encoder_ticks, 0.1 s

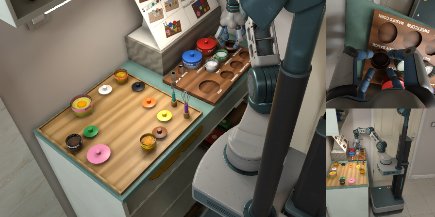R joints 79 -31 46 67 0 67 -108, 416 -530 887, 0 0 -100, 51 86 0, 59, tips 0 -39 156, 39 0 156, 0 39 156, -39 0 156. Torso joints 556. Base. Camera -188 668 1838, 46 -53 -72, -80 -60 -7
2947,1700,2566,2812,2050,2816,822,59,0,-39,156,39,0,156,0,39,156,-39,0,156,556,0,0,2048

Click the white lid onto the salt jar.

2941,1687,2506,2812,2051,2877,839,65,0,-42,157,41,0,157,0,42,157,-43,0,157,556,0,0,2048
